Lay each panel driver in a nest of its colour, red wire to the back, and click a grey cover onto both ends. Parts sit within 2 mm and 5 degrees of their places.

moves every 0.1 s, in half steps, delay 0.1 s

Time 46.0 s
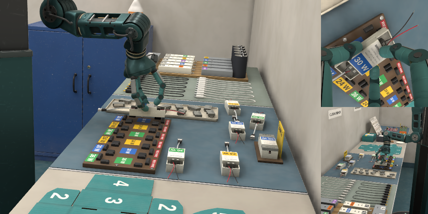C517 R501601590534594491542477412035t500470652i515509648m474515652e429538606

R497508500
hold
hold
R497502502
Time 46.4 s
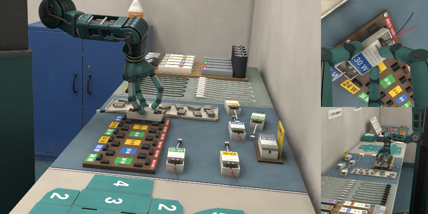C517 R500604590532594490536478409035t500470652i515509648m474515652e429538606

R494504505498498501500
R494508505
R497510502
R500510500
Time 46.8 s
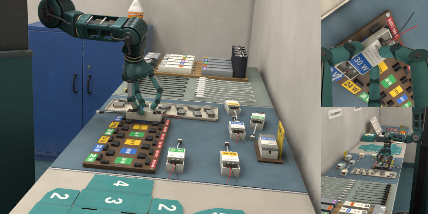C517 R499605590531594490537478410035t500470652i515509648m474515652e428538607

R502506499
hold
R500500500
hold
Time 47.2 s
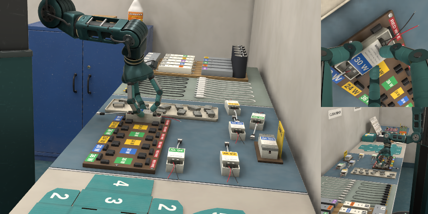C517 R499606590531594490537478410035t500470652i515509648m474515652e428538607

hold
R500502500t500505499m506497498
Rt500500499m501500500
Rt500499500i501501500m499500500
